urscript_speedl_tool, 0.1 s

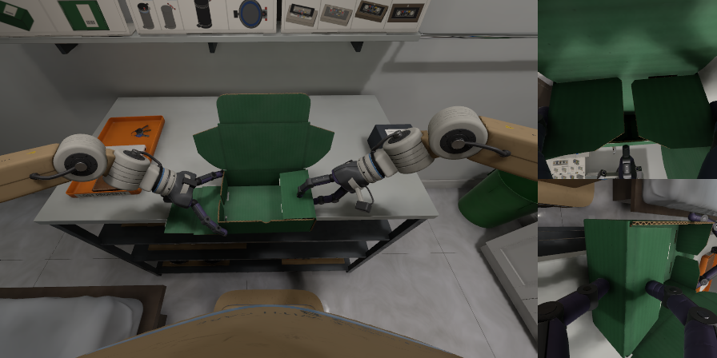R 102 462 274, -69 72 -1, -72 -69 -1, 37, tips 0 -27 146, 0 26 147. L -114 493 277, 74 67 6, -4 -3 100, 126, tips 0 87 138, 0 -83 141. Base. Head 0 54. Camera 1311, 0 81 58, 100 0 0

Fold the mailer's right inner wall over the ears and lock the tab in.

speedl(in_tool([0.000, 0.000, 0.000, 0.00, 0.00, 0.00]), a=5) # right
rq_move(211) # right
set_thumb([0.000, 0.000, 0.000]) # right
set_index([0.000, 0.000, 0.000]) # right
speedl(in_tool([0.000, 0.000, 0.000, 0.00, 0.00, 0.00]), a=5) # left
rq_move(0) # left
set_thumb([0.000, 0.000, 0.000]) # left
set_index([0.000, 0.013, 0.001]) # left
set_base([0.000, 0.000, 0.00])
set_head([0.00, 0.00])
